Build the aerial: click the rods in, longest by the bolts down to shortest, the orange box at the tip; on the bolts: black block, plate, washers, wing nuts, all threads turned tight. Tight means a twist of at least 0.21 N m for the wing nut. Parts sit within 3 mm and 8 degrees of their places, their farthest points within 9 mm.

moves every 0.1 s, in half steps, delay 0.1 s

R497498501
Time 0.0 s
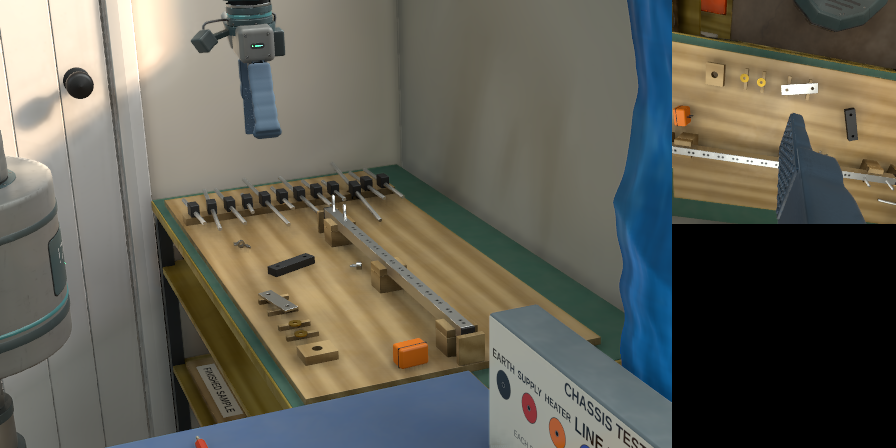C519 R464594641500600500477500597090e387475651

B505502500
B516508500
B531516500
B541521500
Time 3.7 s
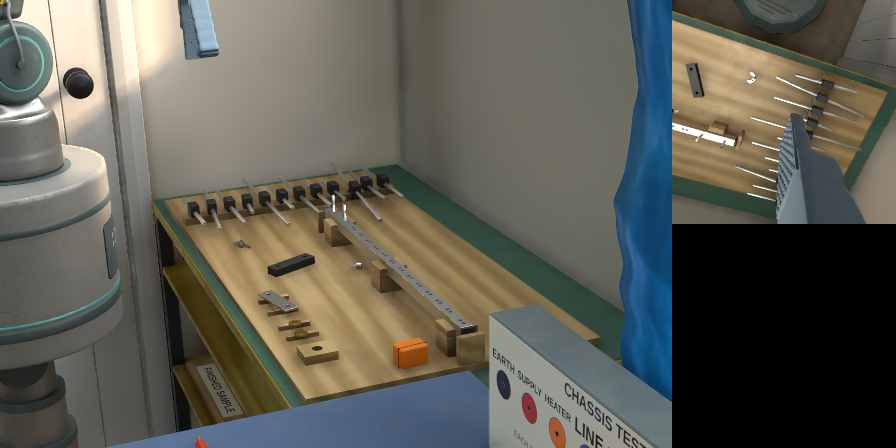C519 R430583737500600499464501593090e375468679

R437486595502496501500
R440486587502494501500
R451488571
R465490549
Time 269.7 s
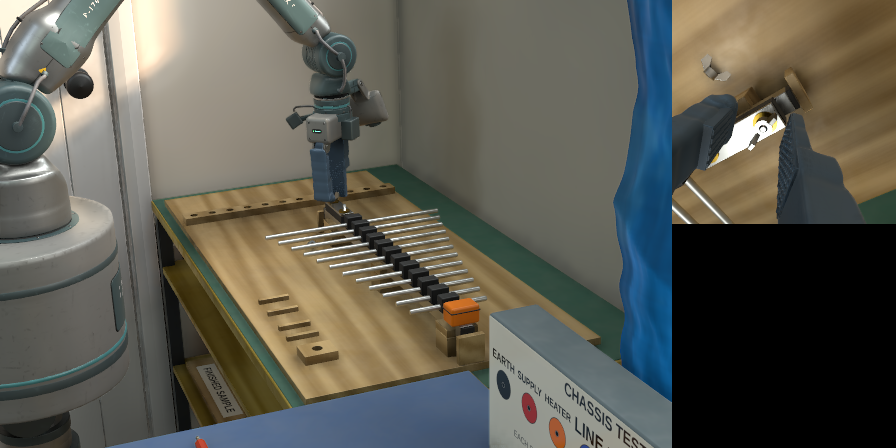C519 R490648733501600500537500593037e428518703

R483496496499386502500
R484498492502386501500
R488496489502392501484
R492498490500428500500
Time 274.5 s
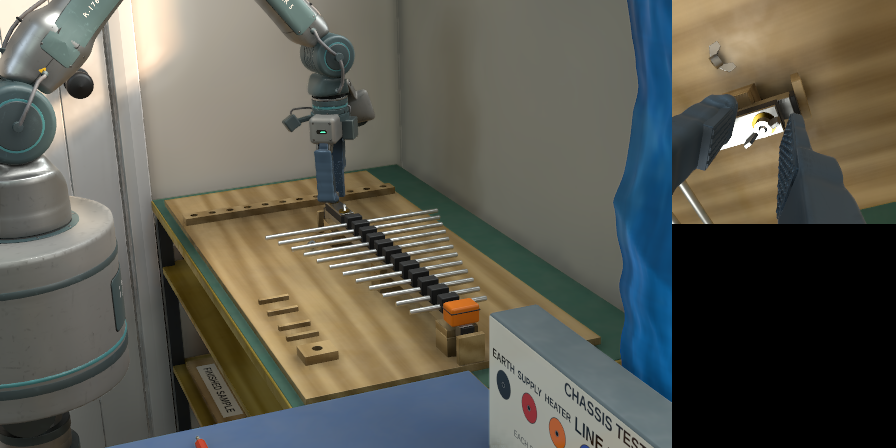C519 R489648733501600499516501599037e428518703

R484498492502384501500
R486498488500392500484
R491498492500430500500
R496498495499470502500
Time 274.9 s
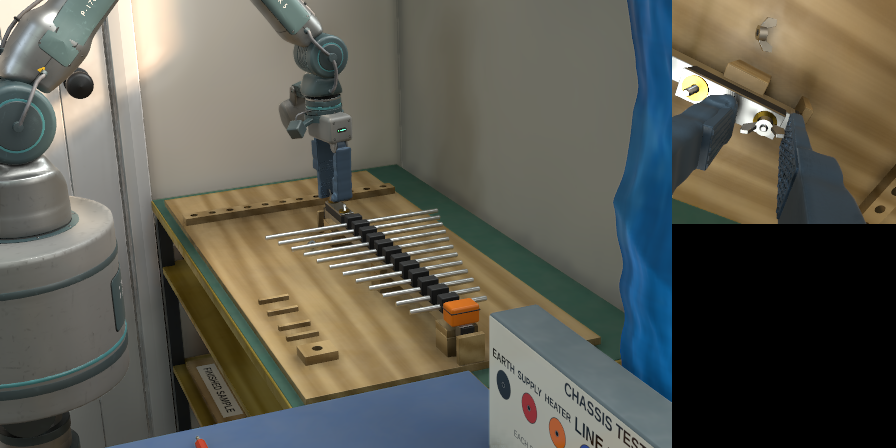C519 R486648732501600500442501581037e426516702

hold
hold
hold
R498498499500508500500
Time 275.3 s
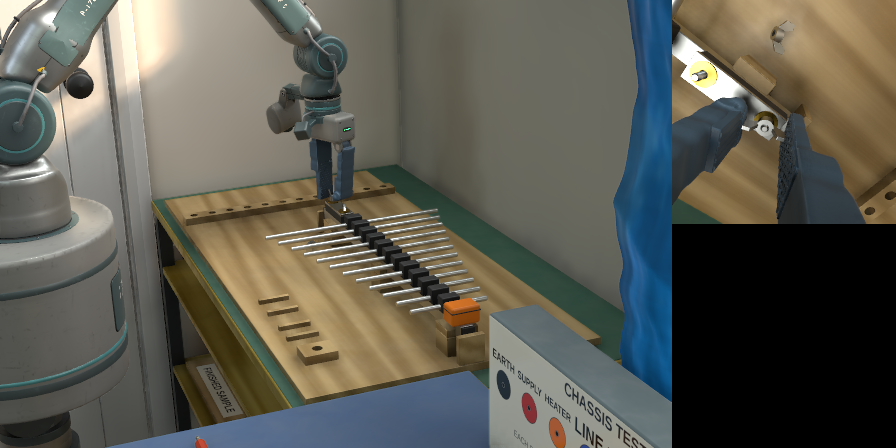C519 R486648732500600500431500573030e426516702

R503498502501546498500
R507498504501586498500
R512498503501610498500
R513498502501614498500
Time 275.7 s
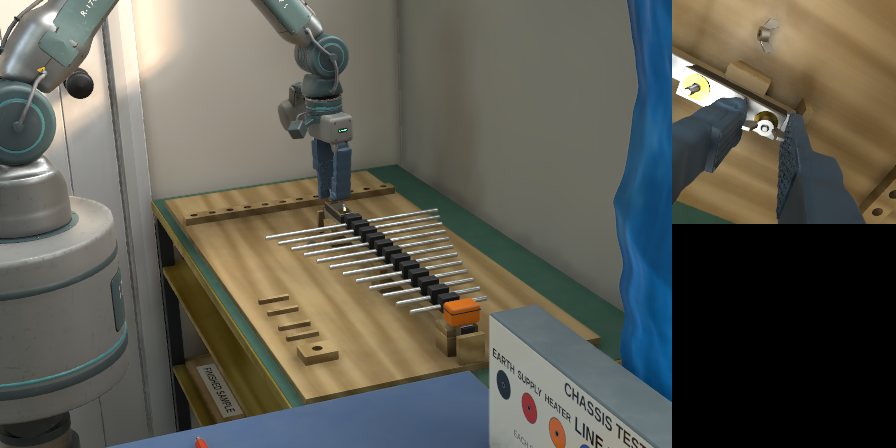C519 R486648733500600500455500589030e427517703

R513498499501616498500
R512498496499616497500
R512498493499616497500
R511498491501616498500
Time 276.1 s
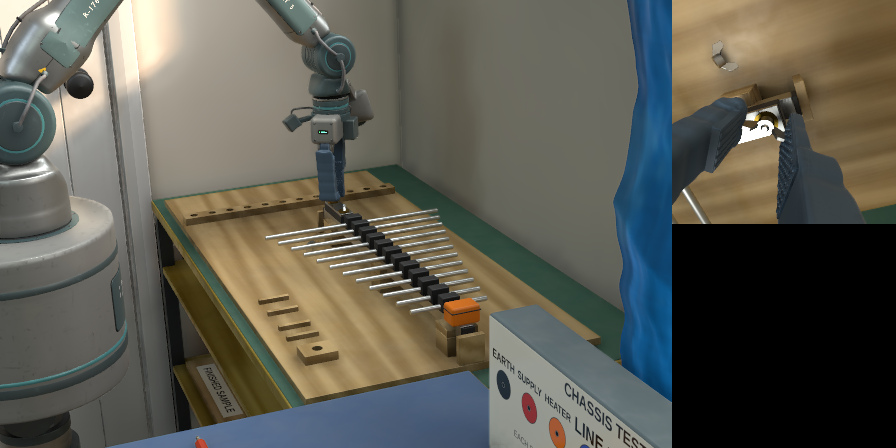C519 R489648733500600500533500594030e428518703

R509498489501616498500
R506498487501616498500
R504498486501616498500
R503498485501616498500
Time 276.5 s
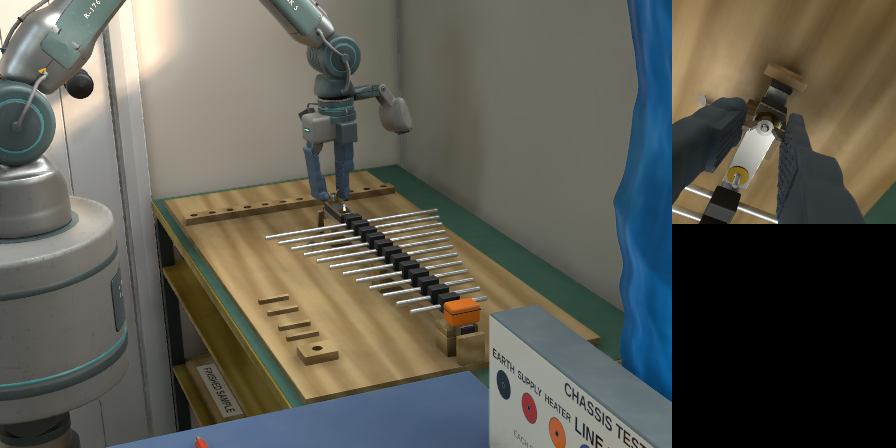C519 R491648731500600500591500542030e429518702

R498498484498616499500
R496498485498616499500
R493498486498616499500
R491498489499608497500
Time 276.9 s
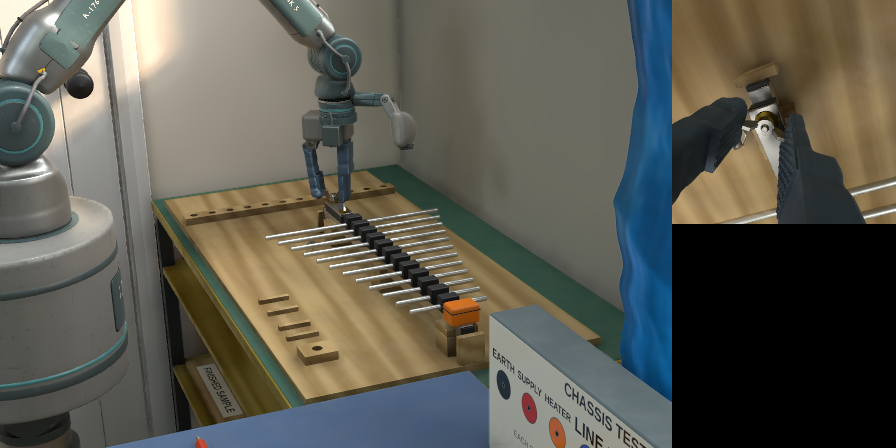C519 R492648728500600500593500463030e429518700

R493498493498570499500
R497498498498530499500
hold
hold
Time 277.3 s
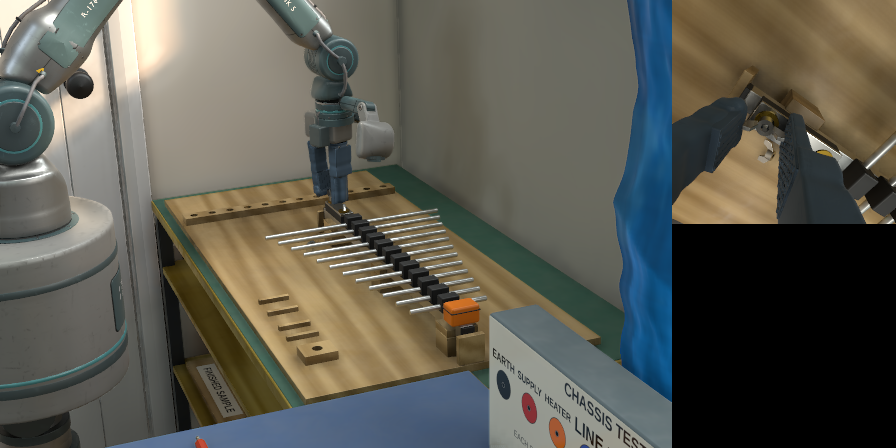C519 R490649726500600500563500423030e429517699

R500498500498500499510
R500498500498500499507
hold
hold
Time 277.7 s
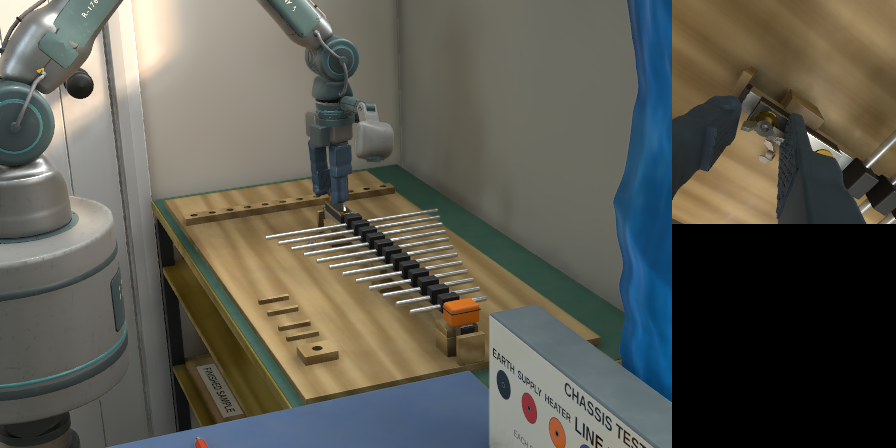C519 R491649726500600500562500422039e429517700

R498496499501492498500
R502496504500454500500
R507496507500414500500
R508498513500390500500
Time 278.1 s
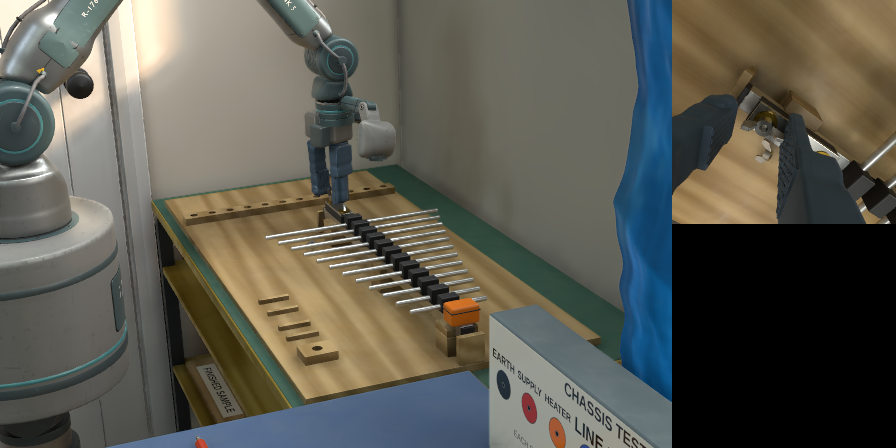C519 R491648726500600500570500429037e429517700

R504498512500384500500
R500498514500384500500
R497498515500386500500
R494498513500386500500
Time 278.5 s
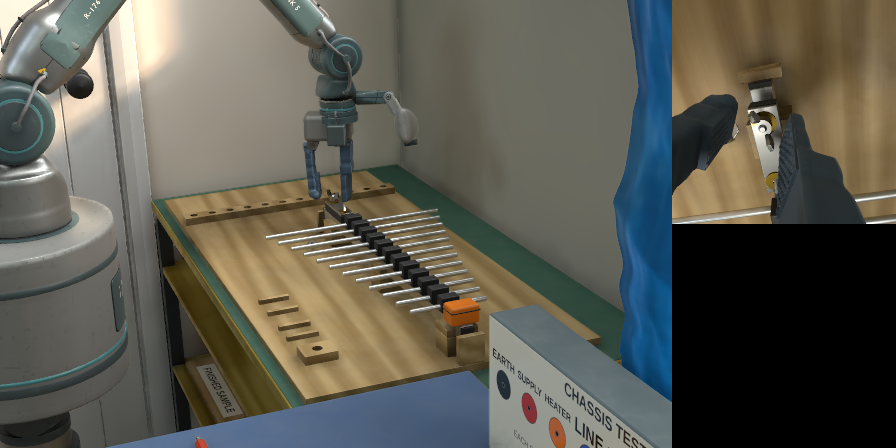C519 R492648729500600500600500499037e430518701

R491498513500386500500
R488498511500386500500
R486498510500386500500
R485496504500386500500
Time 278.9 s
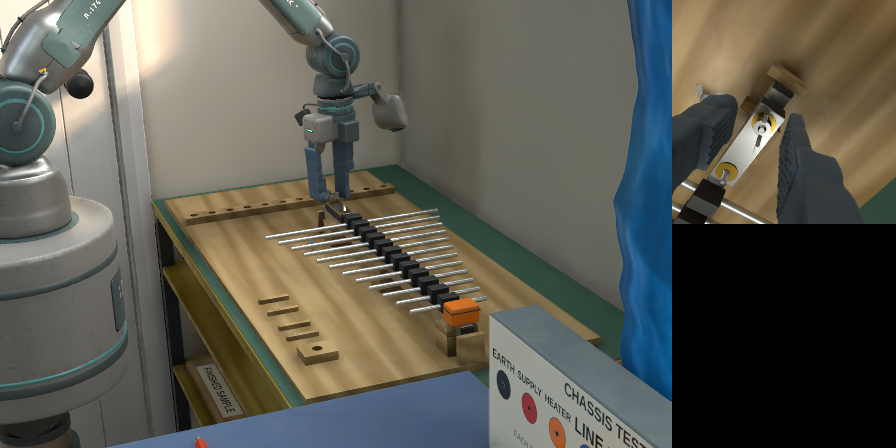C519 R491649732501600500571500570037e429518703

R483496503499386502500
R483496501499386502500
R482498498499386502500
R484498492502386501500
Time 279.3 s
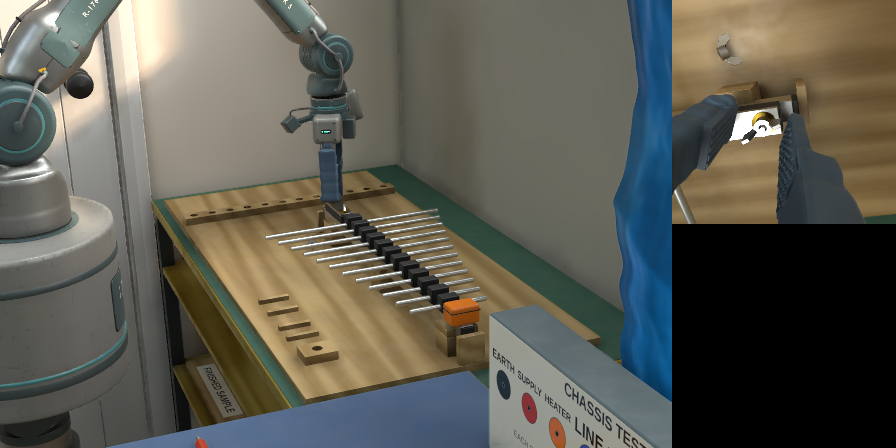C519 R488649733501600499499501600037e427517703

R488498489502394501484
R492496490500430500500
hold
hold
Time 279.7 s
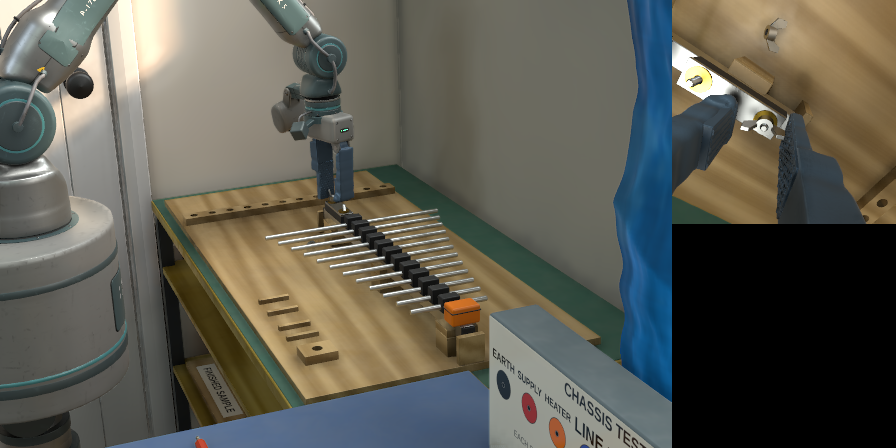C519 R486649732501600500436500577035e426516702

R498498499
R498498499500500500500
R500498500500506500500
R503498502500544500500
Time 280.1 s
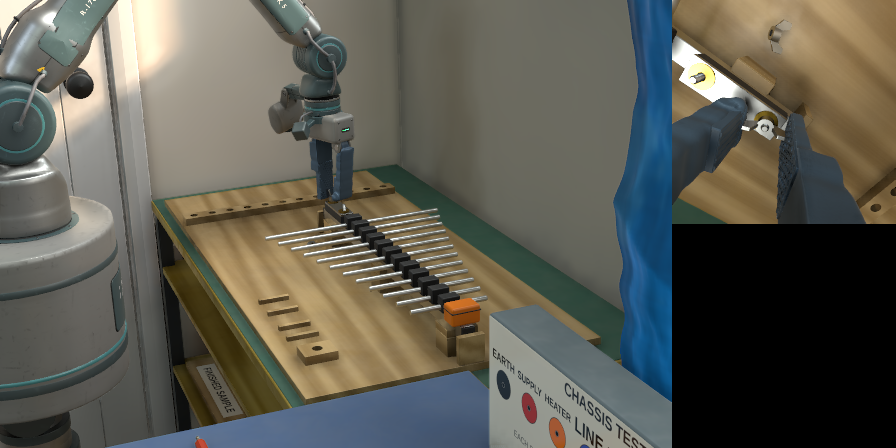C519 R486649732501600500435500576030e426516702

R508498506500586500500
R511498505501610498500
R513498502501614498500
R513498499501614498500
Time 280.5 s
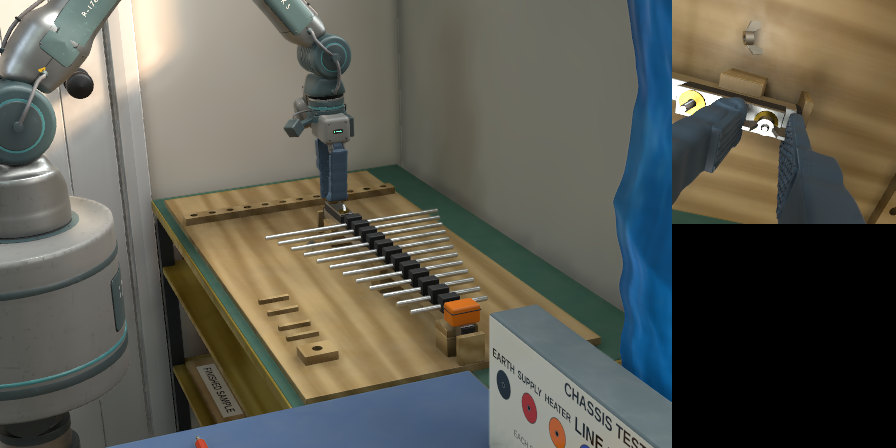C519 R487649733500600500477500597030e427517703

R512498496499614497500
R512498493499614497500
R510498492501614498500
R508498488501614498500
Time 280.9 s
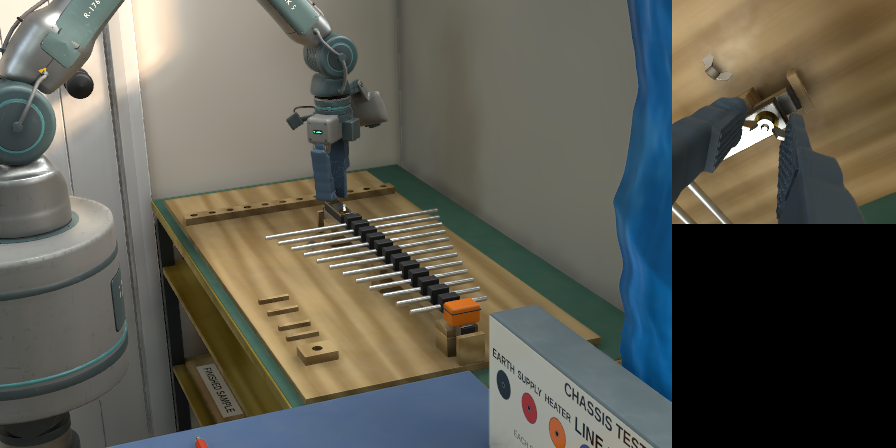C519 R490649732500600500553500585030e429518703

R506498487501614498500
R504498486501616498500
R502498487499616497500
R497498486499614497500
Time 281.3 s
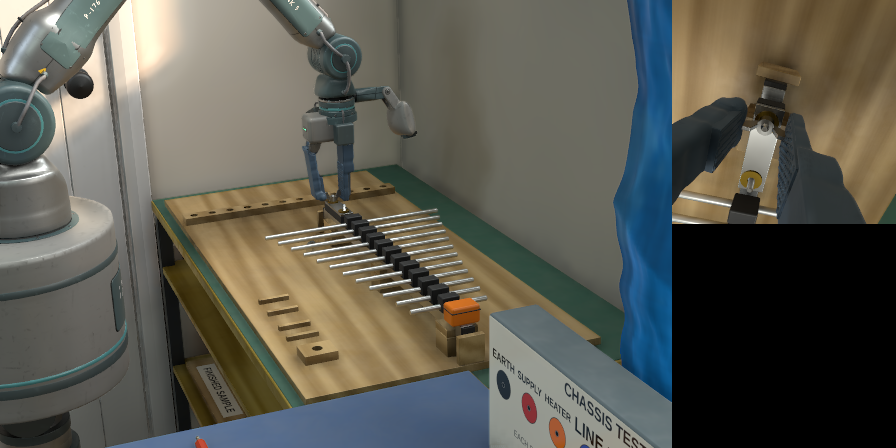C519 R492649730500600500598500521030e430518701

R496498488499614497500
R493498488501614498500
R492498490500608500500
R494498494498570499500
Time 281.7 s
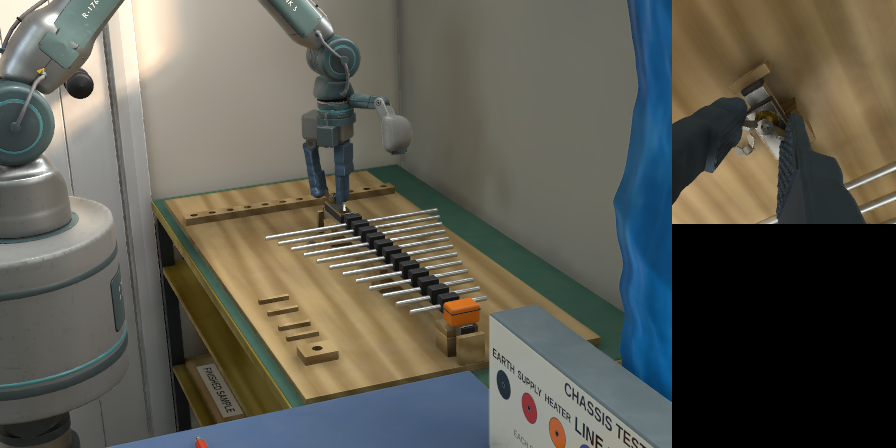C519 R491649727500600500584500445030e429517700

R497498498498530499500
hold
R500498500
hold
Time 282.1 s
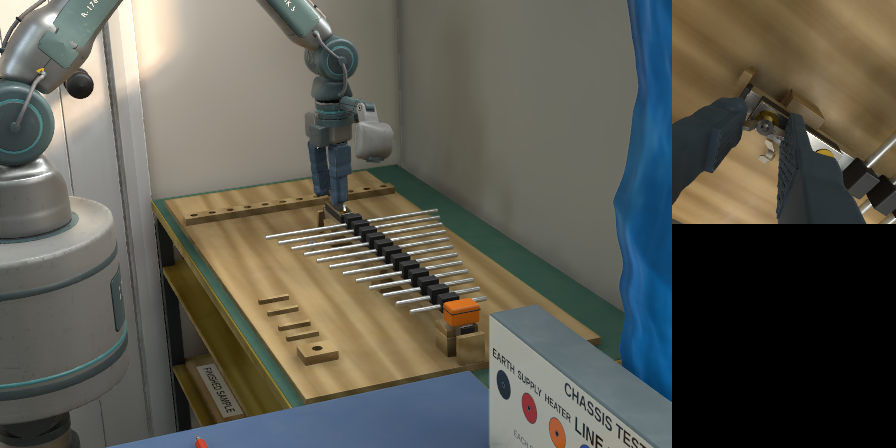C519 R490649726500600500562500422030e429517699

R500498500498498499510
R500498500498498499507
hold
hold
R501496503501476498500
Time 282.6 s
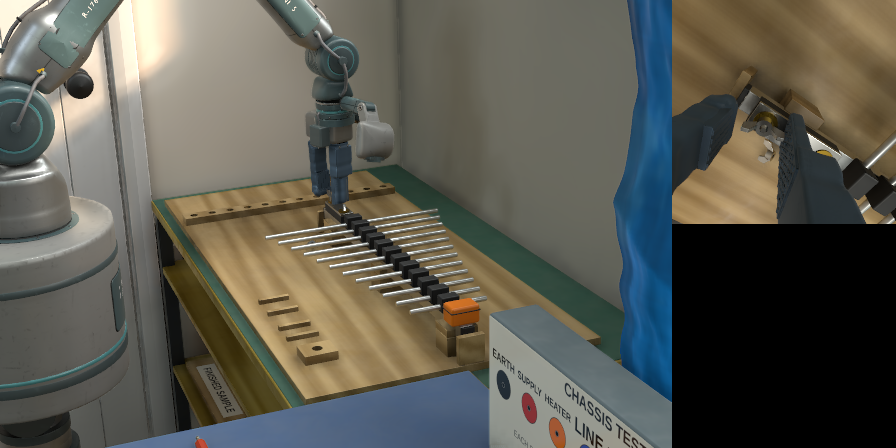C519 R491649726500600500562500422037e429517700

R506496506500432500500
R508496510500398500500
R506498513500384500500
R503498514500382500500
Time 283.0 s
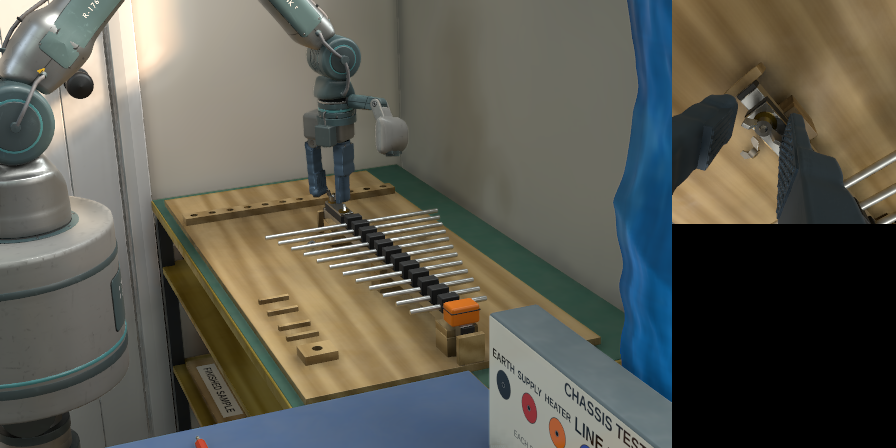C519 R492649727500600500587500451037e430518700

R500498514500382500500
R497498515500384500500
R491498513500384500500
R489498512500384500500
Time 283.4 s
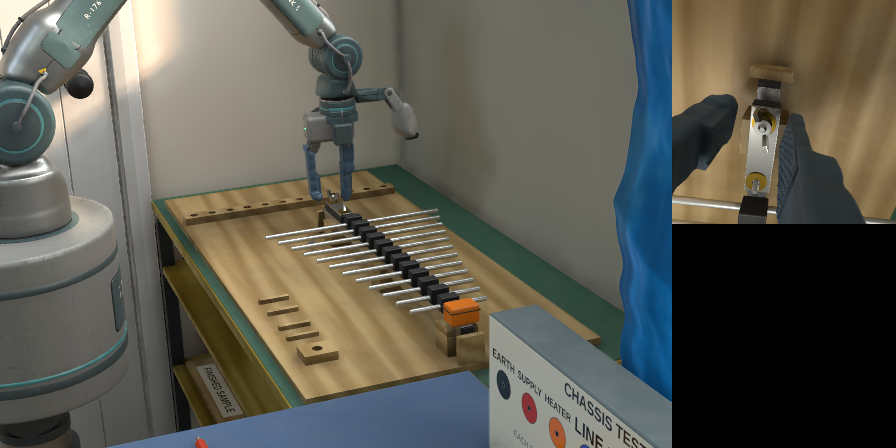C519 R492649730500600499598500520037e430519702

R486498510500384500500
R486498507500386500500
R483496503500384500500
R483496501501384503500
